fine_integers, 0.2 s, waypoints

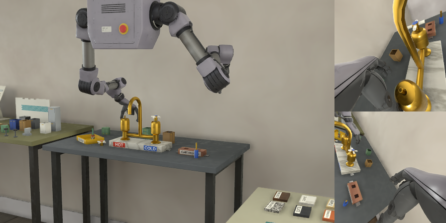R 409 -304 358, 0 0 -100, 85 53 0, 96, tips 15 -12 123, 26 105 124, 5 106 125, -16 106 122, -40 102 103. L 493 273 147, 0 0 -100, -70 71 0, 83, tips 13 6 123, 25 -92 125, 5 -93 125, -11 -40 66, -27 -38 59. Base. Camera -1670 -1038 561, 89 44 -14, 44 -90 0
40949,-30409,35784,15158,27477,36,9600,1501,-1206,12306,2592,10543,12444,500,10634,12532,-1610,10619,12174,-3972,10202,10318,49341,27328,14716,11968,-29047,0,8319,1299,558,12336,2466,-9239,12540,500,-9283,12499,-1130,-3998,6602,-2706,-3766,5927,0,0,0

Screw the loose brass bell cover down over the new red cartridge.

40946,-30540,35847,15157,27481,21,9600,1499,-1201,12307,2591,10539,12445,500,10631,12533,-1610,10615,12175,-3972,10200,10320,50708,24096,14716,11930,-29068,41,7779,1199,-42,12436,2459,-9212,12533,500,-9233,12493,-1145,-4051,6577,-2741,-3799,5959,12,-9,-4
